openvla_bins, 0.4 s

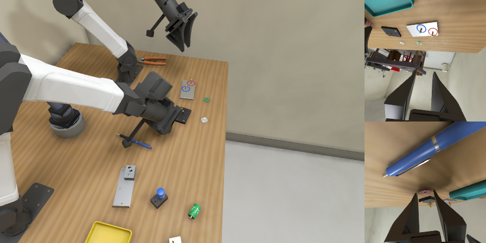R -61 22 736, 40 15 90, -72 -56 41, 38. L 8 -274 789, 59 76 27, 52 -62 59, 38. Camera 597, 4 -64 -77

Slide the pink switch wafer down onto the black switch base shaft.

128 128 128 127 127 128 118 128 128 128 128 128 128 130
